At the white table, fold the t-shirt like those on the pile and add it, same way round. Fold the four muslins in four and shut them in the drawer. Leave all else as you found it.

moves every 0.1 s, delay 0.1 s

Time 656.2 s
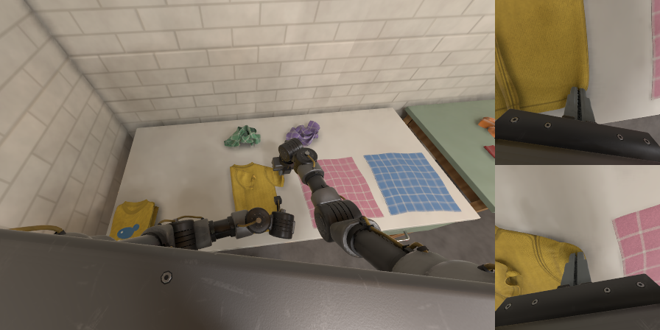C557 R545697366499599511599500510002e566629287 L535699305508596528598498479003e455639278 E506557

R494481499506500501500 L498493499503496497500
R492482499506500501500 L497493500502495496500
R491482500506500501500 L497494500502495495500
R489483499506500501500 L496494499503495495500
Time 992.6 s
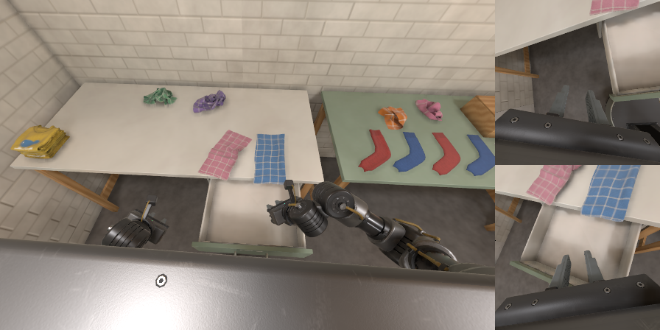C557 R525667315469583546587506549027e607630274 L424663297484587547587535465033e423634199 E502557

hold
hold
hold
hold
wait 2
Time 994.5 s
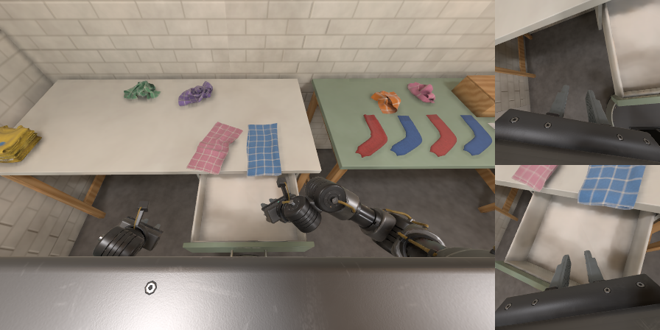C557 R523667315467583545586506552027e606630278 L423663295482587546588535468033e424634196 E500557

hold
hold
R499500500
R498501499500499500500
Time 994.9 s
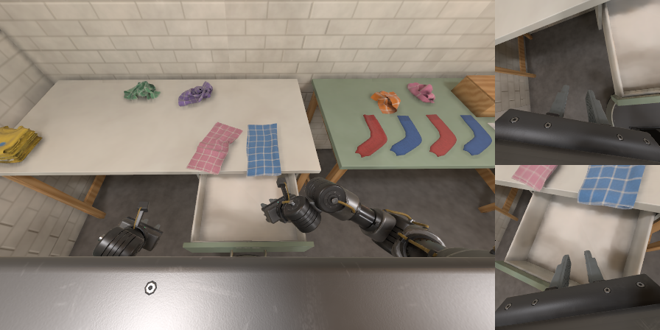C557 R523667315467583545586506551027e606630278 L422663295482587546588535468033e424634196 E500557

R495502498500497500500
R492503497499496500500
R489503497499495501500
R487503497500493501500e501501497
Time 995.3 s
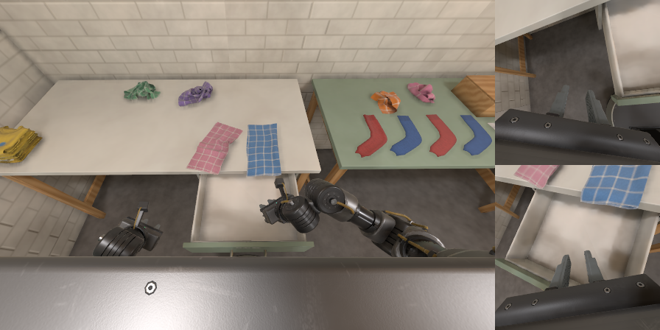C557 R520668314465584542583507555027e604631277 L422663295482587546588535468033e424634196 E500557

R486504497500492501500e502501497
R484504498501491501500e501501496
R482504499502491502500e500503493
R482503501504490502500e501504493
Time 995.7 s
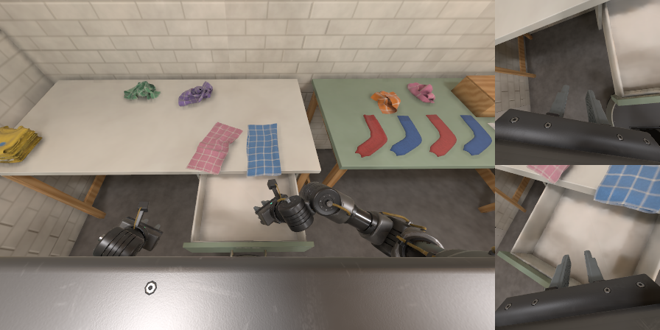C557 R514670313459583538576507565027e605632275 L422663295482587546588535467033e424634196 E500557

R482503504505489503500 L500500500
R483503507507489502500
R484503510509490502500
R487503513511491501500
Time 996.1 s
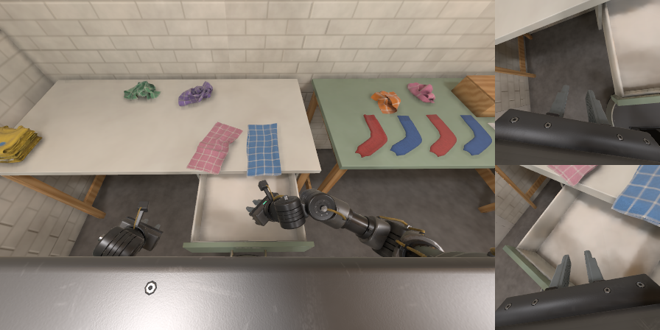C557 R507671315452579538567505575027e605633273 L422663295482587546588535468033e424634196 E500557

R491503517513491500500e500504489
R494503520516492499500
R499504522517493497500
R505504523519494495500e500504489
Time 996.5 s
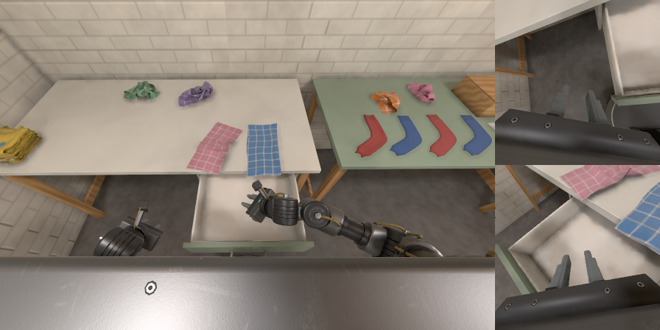C557 R503673323447571546555488582027e604635269 L422663295482587546588535467033e424634196 E500557

R511504525520496493500e500504487
R516505524521497490500e499504488
R520505523520498488500e499504490
R524505521520499486500e499504490
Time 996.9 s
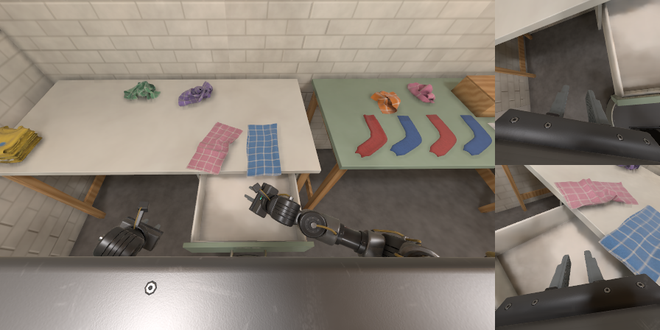C557 R506675332450563560548463579027e604636266 L422663295482587546588535467033e424634196 E500557

R528505519519500484500e498503490
R531505517518501482500
R532504514517502481500
R532504511515503481500
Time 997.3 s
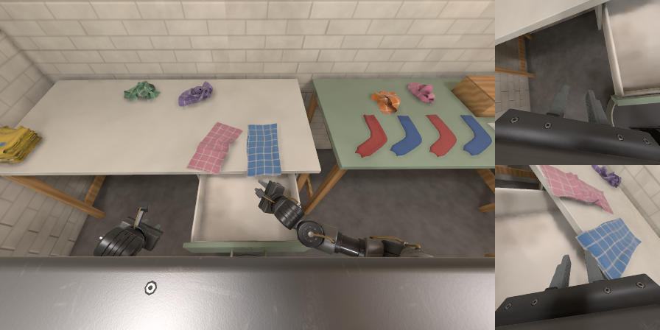C557 R517677340462554575536433566027e604637262 L422663295482587546588535467033e424634196 E500557

R531502508513503482500
R530501506511503482500
R528501504509503483500
R524501502507503486500
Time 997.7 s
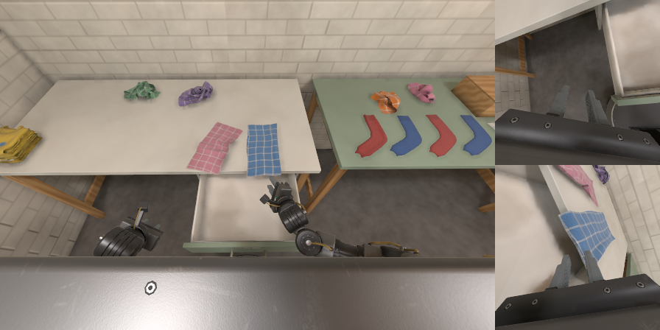C557 R532678344480545587515414548027e604638259 L422663295482587546588535468033e424634196 E500557

R520500501506502488500
R516500500504502490500
R511500500503502493500
R505500500
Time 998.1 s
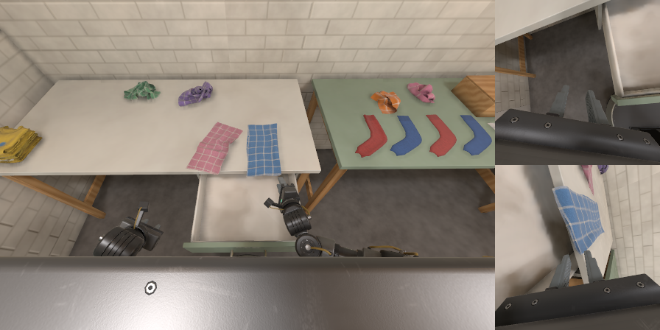C557 R540678344490541591501409542027e603638257 L422663295482587546588535468033e424634196 E500557

hold
R500500500500500500500
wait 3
L503501502500501499500
L510503508501503498500
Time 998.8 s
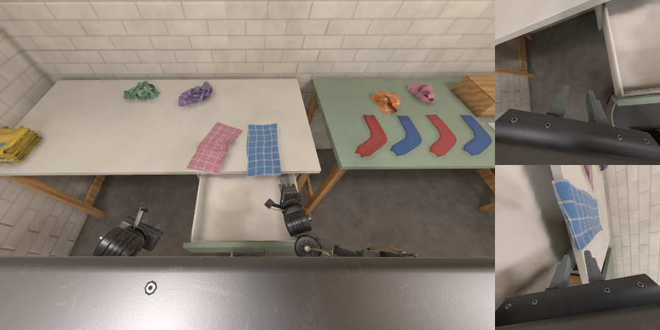C557 R541678344491540591500409541027e603638257 L422663295482587547588535468033e424634196 E500557

L520506516502505496500e504506510
L530508524504508493500e505508514
L539510530505510492500e503509518
L548511535506513492500e503510523
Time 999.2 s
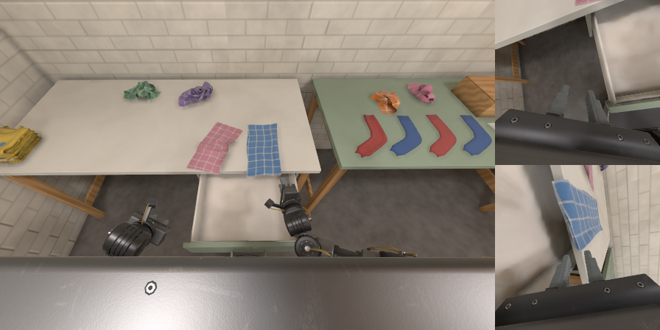C557 R541678344491540591500409541027e603638257 L430665301491586550587531462033e425636200 E500557

L556511539507515492500e503511527
L562510540509516493500e503511530
L566509539510517495500e503511533
L569509537512518497500e503510536
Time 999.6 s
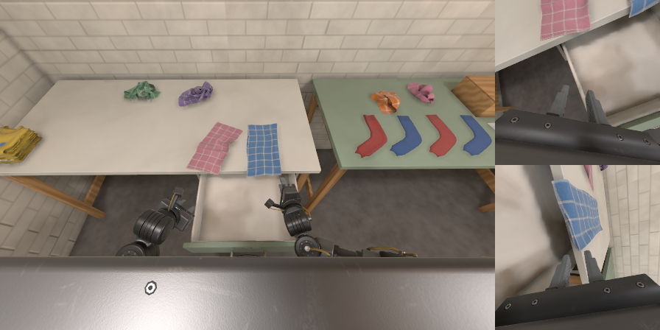C557 R541678344491540591500409541027e603638257 L452670316511581558581527448033e427641211 E500557

L567508534513518501500e503509537
L564509530514518505500e504507539
L559509525515517508500e504505539
L551509521516516512500e503504538
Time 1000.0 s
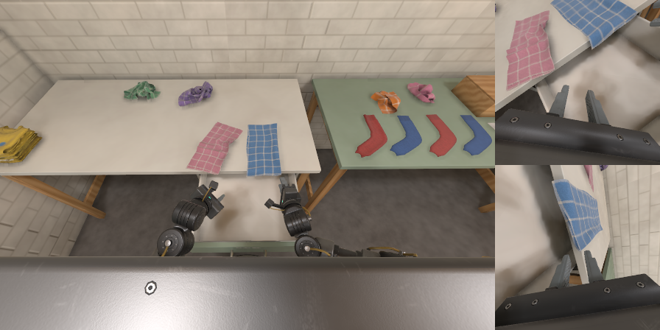C557 R541678344491541591500409541027e603638257 L482674332527569567563540434033e429645230 E500557

L543509517517515515500e503502538
R500499500 L534508514517513517500e502500536
L524506512517511518500e502499533
L517504511517510519500e501498530
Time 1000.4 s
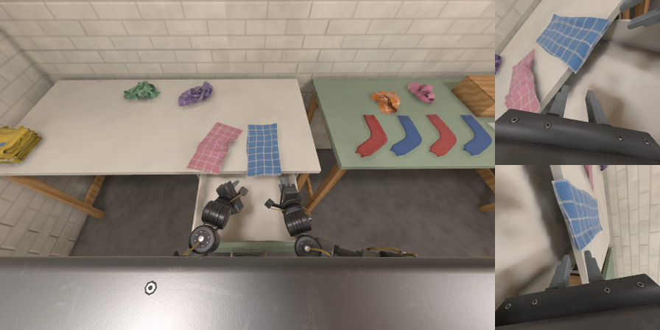C557 R541678344491541591500409541027e603638257 L499678339527558577538567436033e430645246 E500557

L511502509517509519500e501498526
L506500508515508517500e500497522
L503499507513506515500e500497518
L501498506510504512500e501498514
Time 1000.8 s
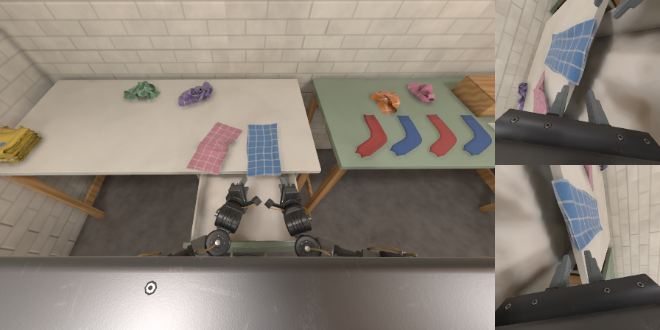C557 R541678344491540591500409541027e603638257 L503679343524545586510587451033e430644255 E500557

L500498504507502508500e501499509
L500499502504501504500e500499505
hold
hold
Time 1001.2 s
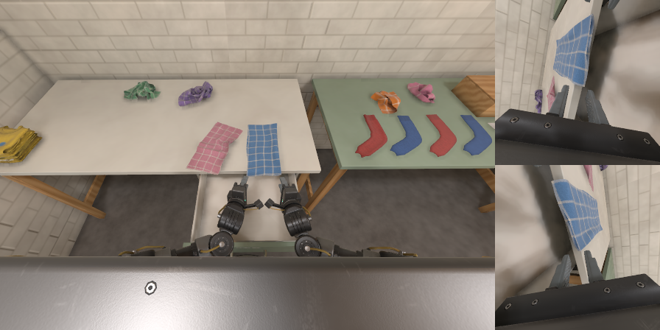C557 R541678344491540591500409541027e603638257 L503678345522539589500591460033e431644258 E500557

hold
R500501503500500500507 L500501502500500500506
R500503506500500500518 L501502505500500500515
R499504509 L502504509
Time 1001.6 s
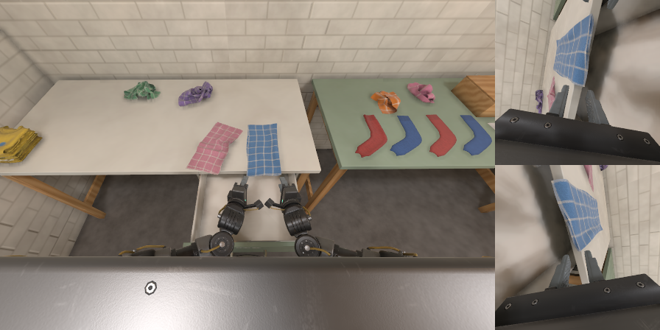C557 R541678345491540591500409541035e603638257 L503678345522539589500591460033e431644258 E500557

R499505511500500499516 L503505511499500499525
R499506513 L503505513
R499507514500500500504e497498512 L504505514500500500503
R499506515 L504506514500500500500
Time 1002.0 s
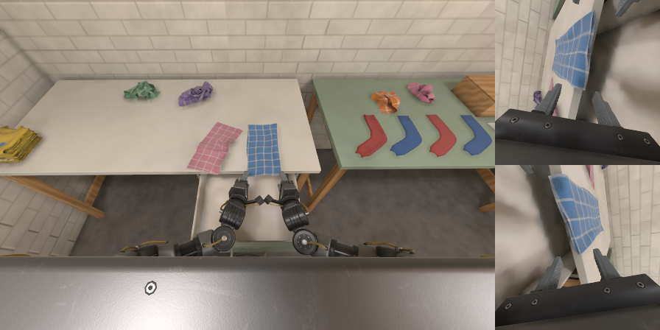C557 R540680350491540591500409541062e601638260 L504680350522540589500591459062e433643261 E500557

R499506515 L504506514
R498507514 L503507514
R498506514 L504507514
R499506513 L503506513
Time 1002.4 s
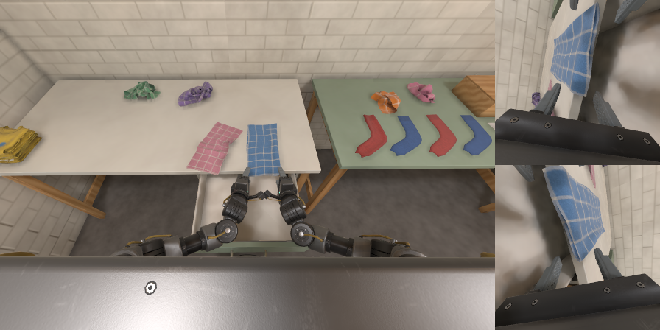C557 R540684357491540591500409540062e599638265 L506684357522540589500591459062e437642265 E500557

R500506512 L503505512
R499504510 L502504509
R499502508 L502503507
R499501504 L501501504
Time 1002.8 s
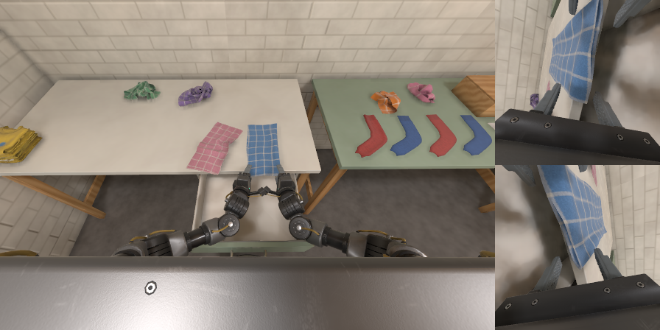C557 R539685361491540591500409540062e597638267 L507685361522540589500591459062e439642267 E500557

hold
hold
R500501501 L500500502
R499501502500500500492 L499501504501500500493
L499500502
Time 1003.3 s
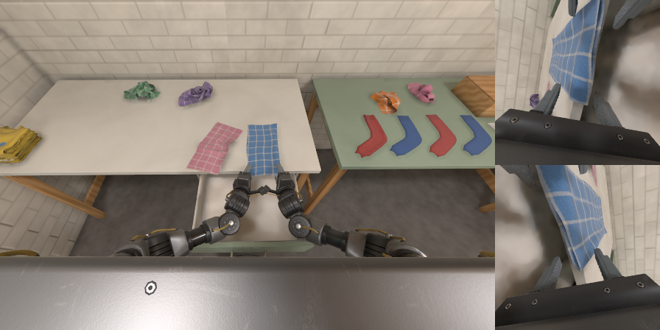C557 R539686362491540591500409540062e596638268 L507686362522540589500591459062e440641269 E500557

R500499500499500500487 L499499499500500500485
R500498498 L500498498
R500498498500500500492 L500498498500500500492
R500499498 L500498498
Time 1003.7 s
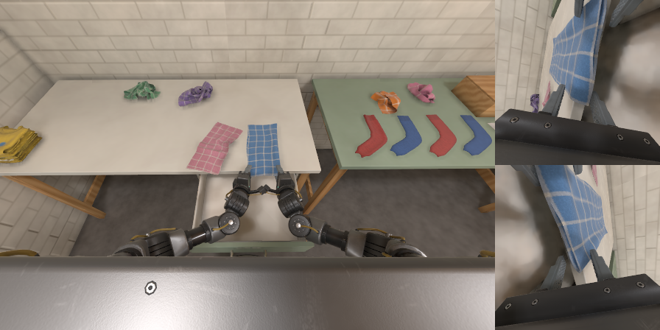C557 R539685362491541591500409541040e597638268 L507685362522539589500591459040e439642269 E500557

R500498498500500500492 L500499498500500500492
R500498498 L500498498
R500498498500500500493 L500498498500500500490
R500498498 L500498498500500500493
